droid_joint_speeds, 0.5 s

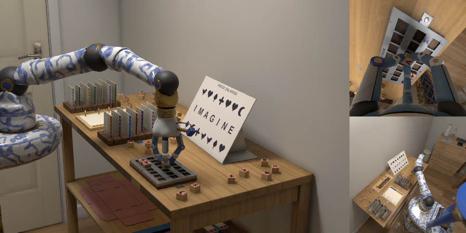R joints 34 70 -60 53 55 80 105, 405 -517 51, -1 -1 -100, -100 6 1, 19, tips 0 -15 144, 15 7 145, -18 8 146. Torso joints 533. Base. Camera -281 -1834 679, 45 84 -31, 88 -48 0

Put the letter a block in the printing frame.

[0.02, 0.06, -0.01, -0.13, -0.06, 0.06, 0.02, 0.98, 0.000, -0.002, 0.000, 0.000, 0.000, 0.000, 0.002, 0.003, -0.001, 0.000, 0.000, 0.000, 0.000]
